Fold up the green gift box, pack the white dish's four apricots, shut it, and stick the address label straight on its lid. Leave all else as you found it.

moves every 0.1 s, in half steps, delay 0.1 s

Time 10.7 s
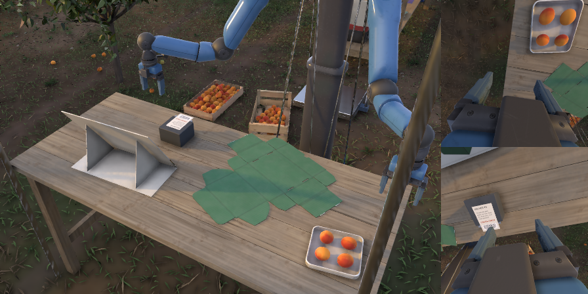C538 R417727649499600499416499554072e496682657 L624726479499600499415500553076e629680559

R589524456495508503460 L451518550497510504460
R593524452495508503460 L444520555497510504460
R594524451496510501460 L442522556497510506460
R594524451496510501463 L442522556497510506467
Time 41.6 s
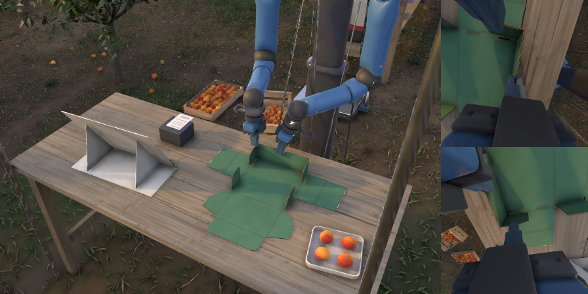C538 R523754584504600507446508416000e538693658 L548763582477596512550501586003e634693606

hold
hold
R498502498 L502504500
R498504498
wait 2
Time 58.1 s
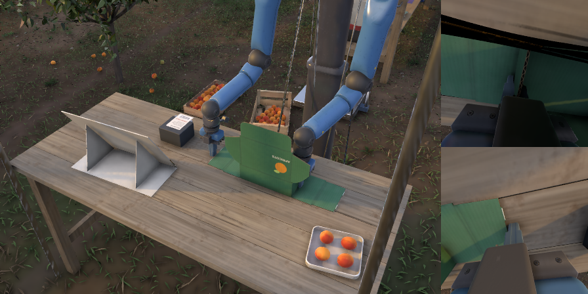C538 R479779601500600500415500553000e531692653 L565778549500600500414500552007e621692596

R508504489
hold
R505502491497500492500 L500530498
R505496491490500482500
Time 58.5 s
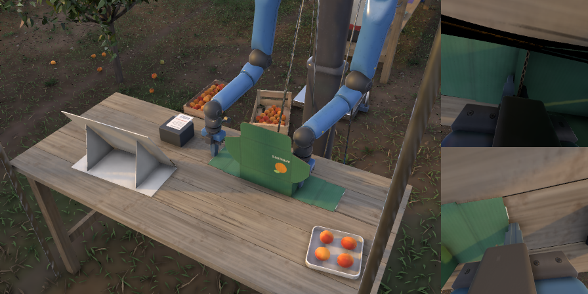C538 R480779600499600500415499553000e532692653 L565778549500600500414500552007e621692596

R505490491484500473500
R505486491480500467500
R505488491480500467500
R508490489480500467500
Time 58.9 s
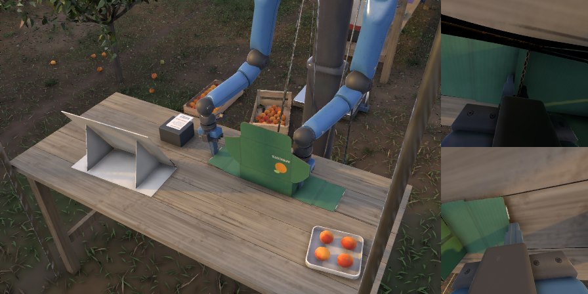C538 R481776600519597488417522551000e528692652 L565778549500600500414500552007e621692597

R508490489480500467500
R508490489480502467500
R510492487480502467500
R510494487478500467500
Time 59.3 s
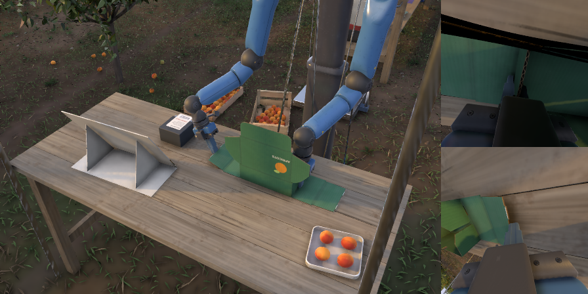C538 R482773599538589476424545547000e522691650 L565778549500600500414500552007e622692597

R512498488478500467500
R510500489480500467500
R510500487485500474540
R512502486492500483540
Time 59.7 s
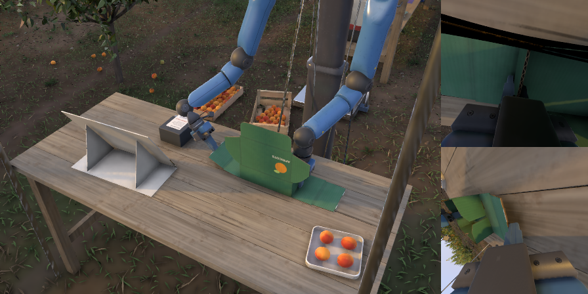C538 R484772598559572463438569538000e510687647 L565778549500600500414500552007e622692597

R514494484497502494540
R514472484498504502540
R516458484499506510540
R519456482500510516537
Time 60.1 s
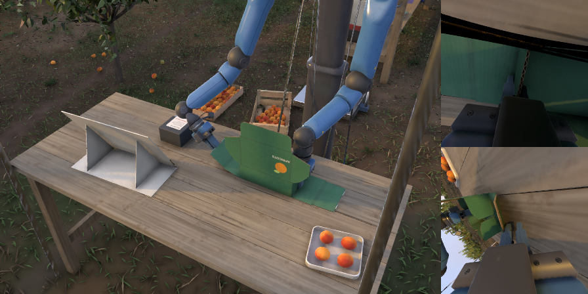C538 R487769596563567459444575535019e511687647 L565778549500600500414500552007e622692597

R521458479499514522500
R524460475496516526500
R530464472496516528500
R537466465496516528500
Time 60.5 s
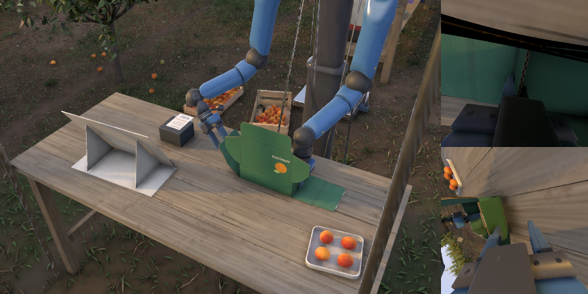C538 R493758592544576452434564541056e536692658 L565778549500600500414500552007e621692596

R546470460494514527500
R555476453493512523500
R563486450491512519500
R563498450492508513500
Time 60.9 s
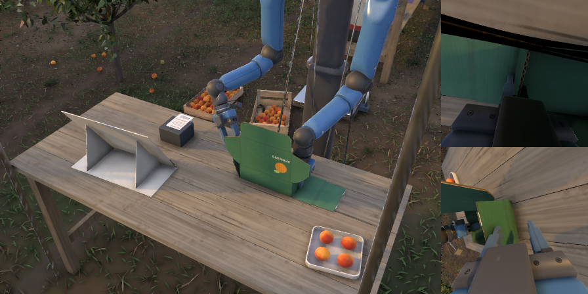C538 R504751584523580445428552545056e549691670 L565778549500600500414500552007e621692596

R559512454495504507500
R550528459499502506500
R541542467505500509500
R525550477510500516500
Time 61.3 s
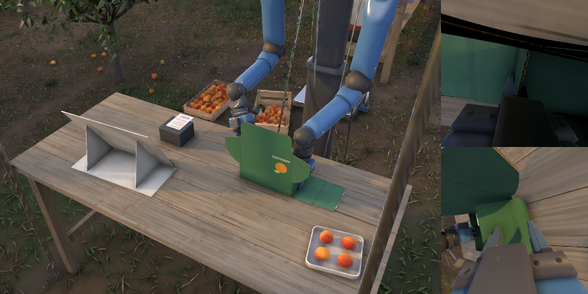C538 R517755576515580442425548547055e547691676 L565778549500600500414500552007e621692597

R512552488515500520489
R505546491517500525500
R501540492518500527500
R499536496518500527500
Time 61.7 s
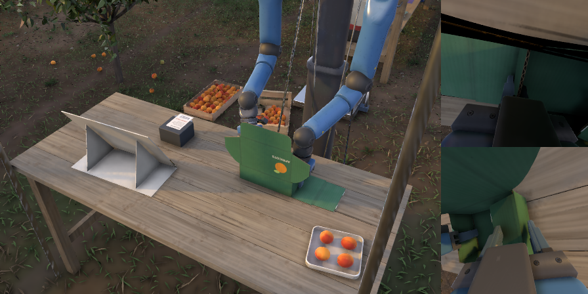C538 R520764574503586450420532550056e544691675 L565778549500600500414500552007e621692597

R494532497518500529500
R492528499520498527500
R492524499519500525500
R492518499515500524500
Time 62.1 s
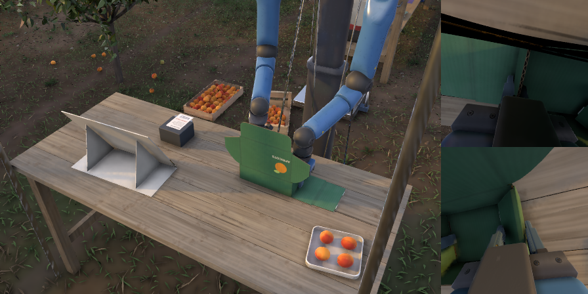C538 R520770574484591462415507553045e540692671 L565778549500600500414500552007e621692596

R490512499512500518460
R488506500507500509460
R492504499502500502490
R488504500504500503490
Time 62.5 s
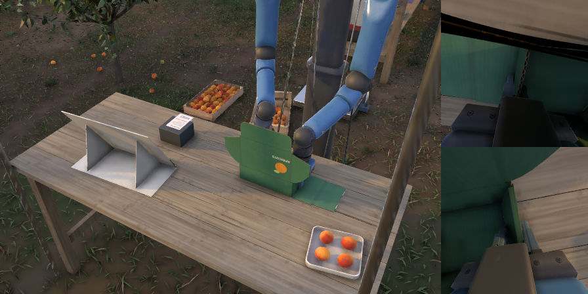C538 R518772575473591468415493553032e539692668 L565778549500600500414500552007e621692596

R486504502505502505490
R488502500505502507490
R492500497505500505474
R492498497
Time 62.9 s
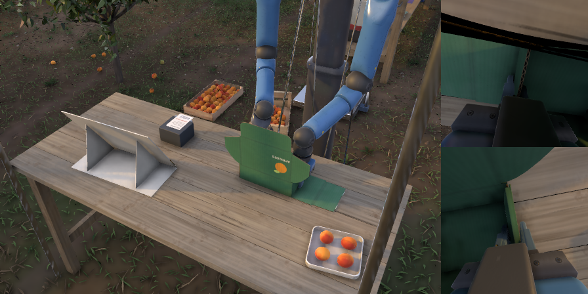C538 R517771576473591468415493553022e539692669 L565778549500600500414500552007e621692596

R495500495
hold
hold
hold
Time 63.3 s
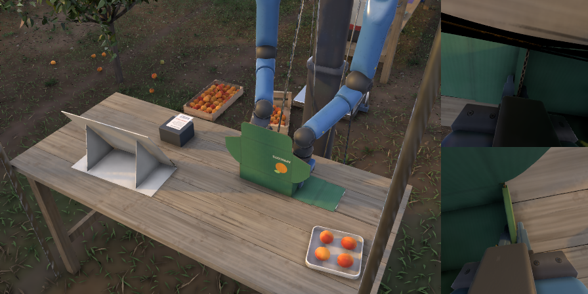C538 R516770576473591468415493552014e539692670 L565778549500600500414500552007e622692597

hold
hold
R497508494499502496505
R499516494495502489500
R497524494497502492500
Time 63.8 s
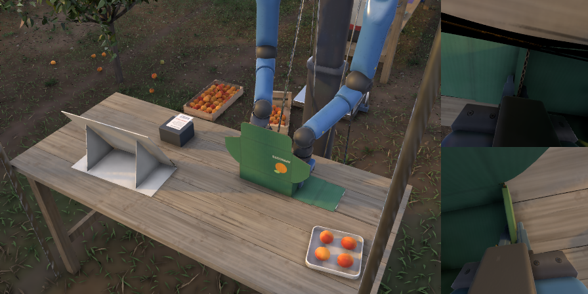C538 R516771576478591466415499552013e540692670 L565778549500600500414500552007e621692596

R497532495500502498505
R497544495500500498500
R496546497500502498505
R496544497
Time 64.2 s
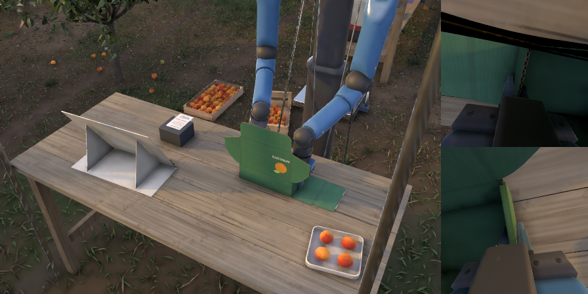C538 R516775576478591465415500552015e540692669 L565778549500600500414500552007e621692596

R496542497
R497542495
hold
hold
